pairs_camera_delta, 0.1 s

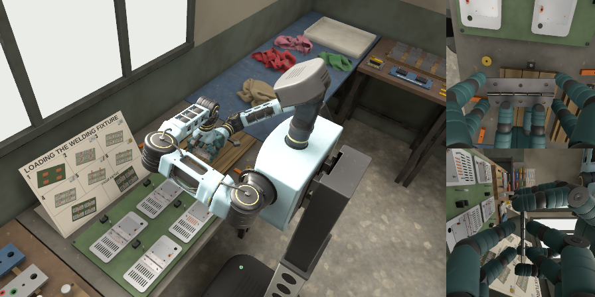R -71 7 1370, -57 54 -62, 11 -70 -70, 11, tips 19 -13 131, 19 14 131, -19 14 131, -19 -13 131. L -78 14 1354, -11 70 70, -86 -42 29, 77, tips 19 46 131, 19 -47 131, -19 -46 131, -19 47 132. Base. Camera 1139, 10 -70 -70

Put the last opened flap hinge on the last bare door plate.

R: position x=+0 y=+0 z=+0 grip=+14 thumb thumb_x=+0 thumb_y=-8 thumb_z=+0 index index_x=+0 index_y=+8 index_z=+0 middle middle_x=+0 middle_y=+7 middle_z=+0 ring ring_x=+0 ring_y=-8 ring_z=-1 | L: position x=+0 y=+0 z=+0 grip=-15 thumb thumb_x=+0 thumb_y=-2 thumb_z=+0 index index_x=+0 index_y=+3 index_z=+1 middle middle_x=+0 middle_y=+4 middle_z=+0 ring ring_x=+0 ring_y=-4 ring_z=+0 | base forward=+0 left=+0 turn_left=+0.0
